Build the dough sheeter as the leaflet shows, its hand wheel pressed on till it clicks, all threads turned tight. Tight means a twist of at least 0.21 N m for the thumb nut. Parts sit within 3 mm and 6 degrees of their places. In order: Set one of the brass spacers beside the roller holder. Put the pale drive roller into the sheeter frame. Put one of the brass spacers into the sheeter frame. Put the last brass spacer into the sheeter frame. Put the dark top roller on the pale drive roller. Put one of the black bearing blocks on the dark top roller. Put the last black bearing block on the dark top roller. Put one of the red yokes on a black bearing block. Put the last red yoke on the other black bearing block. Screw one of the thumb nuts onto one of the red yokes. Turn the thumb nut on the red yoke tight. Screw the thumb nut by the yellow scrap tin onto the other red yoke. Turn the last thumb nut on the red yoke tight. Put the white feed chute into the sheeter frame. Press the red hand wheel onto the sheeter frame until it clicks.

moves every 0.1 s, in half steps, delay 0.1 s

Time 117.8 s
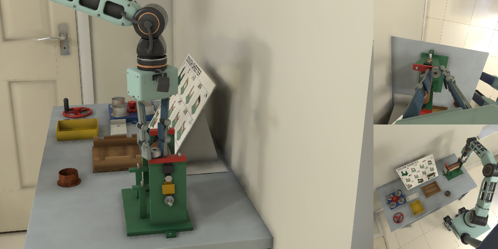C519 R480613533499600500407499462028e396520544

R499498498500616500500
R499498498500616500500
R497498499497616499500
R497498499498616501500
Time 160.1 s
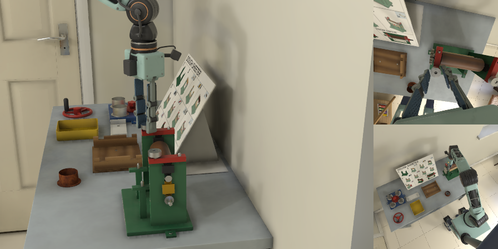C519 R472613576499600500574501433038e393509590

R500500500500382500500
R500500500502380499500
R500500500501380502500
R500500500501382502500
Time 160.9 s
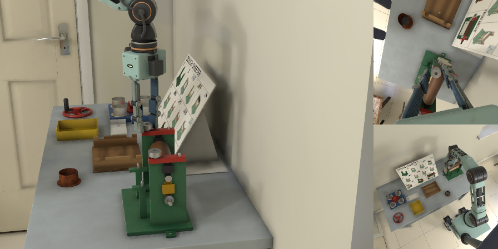C519 R472613577499600499550501587038e393508577

R500500500501380502500
R500500500501382502500
R500500500501382502500e499502465
R500500500501382502500
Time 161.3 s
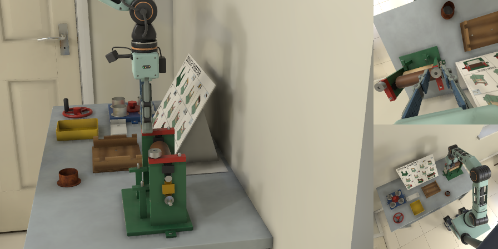C519 R472613577498600499463501593038e393508571

R502500499502380499500
R502500499502380499500
R500500500501382502500
R498500501499382503500
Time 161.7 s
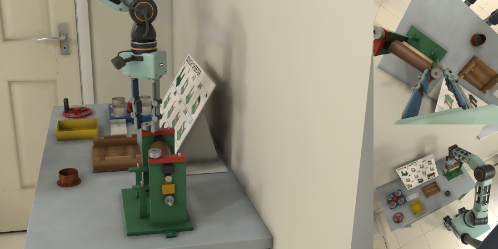C519 R472613576499600499404499528038e393509564

R500500500500382500500
R500500500501380502500
R500502500501380502500
R500502500501382502500
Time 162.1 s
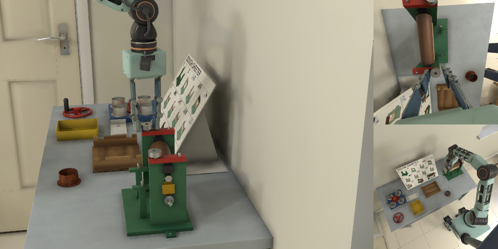C519 R472613577499600499418499443038e393511558

R500500500500380500500
R500500500500380500500
R500500500501406502462
R500500500501454502500
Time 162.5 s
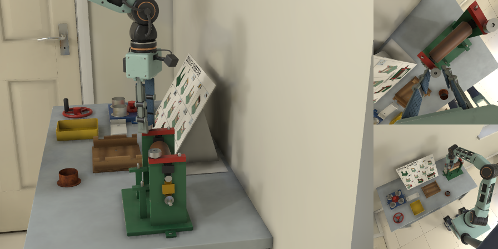C519 R472613576499600499486499401037e394514551

hold
hold
hold
hold
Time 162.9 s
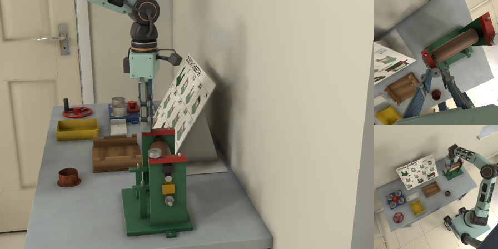C519 R472613577499600500491499400027e394514551

R500500500500526500500
R500500500499572498500e497492511
R498500501499604498500
R498500501499612498500
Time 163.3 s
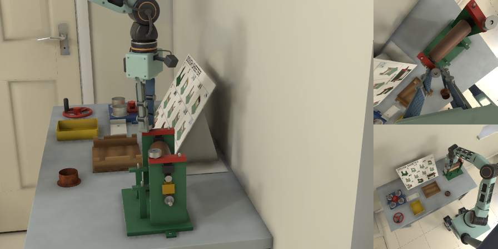C519 R472613577499600500448499414026e394513554

R498500501499614498500
R500500500499614498500
R500500500499614498500
R500500500499614498500
